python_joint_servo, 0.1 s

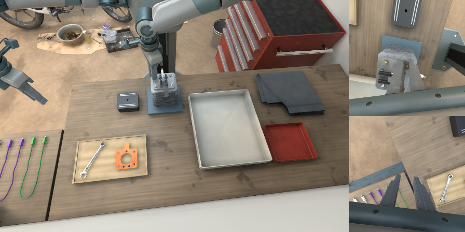R joints 124 67 -113 94 -77 98 -123, 558 -511 227, 0 0 -100, 52 85 0, 33. L joints 122 7 -108 110 -63 68 22, 454 -63 183, 0 0 -100, -95 -32 0, 12. Torso joints 671. Base. Camera 973 -44 813, -43 7 -90, 12 99 2
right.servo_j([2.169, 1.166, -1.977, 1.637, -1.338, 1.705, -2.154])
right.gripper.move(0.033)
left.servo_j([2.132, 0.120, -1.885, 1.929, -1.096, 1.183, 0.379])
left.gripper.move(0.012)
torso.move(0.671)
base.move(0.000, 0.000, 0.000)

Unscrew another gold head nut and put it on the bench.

right.servo_j([2.168, 1.165, -1.977, 1.636, -1.338, 1.704, -2.155])
left.servo_j([2.181, 0.105, -1.941, 1.928, -1.061, 1.127, 0.676])
left.gripper.move(0.000)
